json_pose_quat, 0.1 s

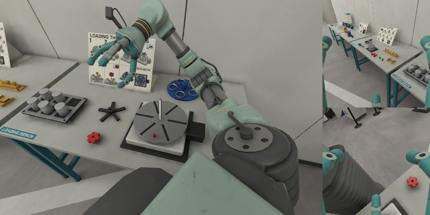R 442 -206 349, -9 92 -39, 64 -25 -73, 107, tips 0 -64 147, 52 30 147, -52 30 147. L 441 369 526, 99 -10 -7, -6 -90 43, 142, tips 0 82 147, 71 -41 147, -71 -41 147. Base. Head -46 46. Camera 80 -58 566, 48 -50 -72, -72 -70 0
{"right": {"position": [0.442, -0.206, 0.349], "rotation": [0.532, -0.774, -0.306, -0.154], "gripper": 0.107, "thumb": [0.000, -0.064, 0.147], "index": [0.052, 0.030, 0.147], "middle": [-0.052, 0.030, 0.147]}, "left": {"position": [0.441, 0.369, 0.526], "rotation": [0.182, 0.721, 0.124, 0.657], "gripper": 0.142, "thumb": [0.000, 0.082, 0.147], "index": [0.071, -0.041, 0.147], "middle": [-0.071, -0.041, 0.147]}, "base": [0.000, 0.000, 0.000], "head": [-0.799, 0.800]}

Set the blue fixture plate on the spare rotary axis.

{"right": {"position": [0.461, -0.268, 0.300], "rotation": [0.467, -0.863, -0.184, -0.058], "gripper": 0.088, "thumb": [0.000, -0.057, 0.147], "index": [0.042, 0.024, 0.147], "middle": [-0.042, 0.024, 0.147]}, "head": [-0.797, 0.800]}
